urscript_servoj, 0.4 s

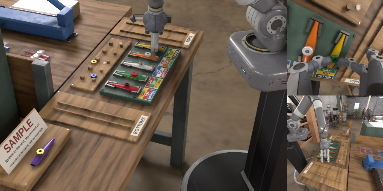R joints 1 41 -52 123 38 38 9, 362 -355 24, -3 -15 -99, -24 -96 16, 18, tips 0 -22 158, 30 99 175, 0 19 160, -30 96 176. Torso joints 794. Base. Camera 789 1213 976, -19 -78 -60, -97 23 1
servoj([0.0090, 0.7186, -0.9163, 2.1494, 0.6649, 0.6658, 0.1528])
rq_move(225)
set_thumb([0.000, -0.022, 0.158])
set_index([0.030, 0.099, 0.175])
set_middle([0.000, 0.019, 0.160])
set_ring([-0.030, 0.096, 0.176])
set_torso([0.794])
set_base([0.000, 0.000, 0.0000])

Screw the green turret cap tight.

servoj([-0.1086, 0.9840, -1.1384, 2.0218, 0.6667, 1.0722, 0.9162])
rq_move(250)
set_thumb([0.000, -0.014, 0.154])
set_middle([0.000, 0.005, 0.153])
set_base([0.000, 0.000, -0.0002])
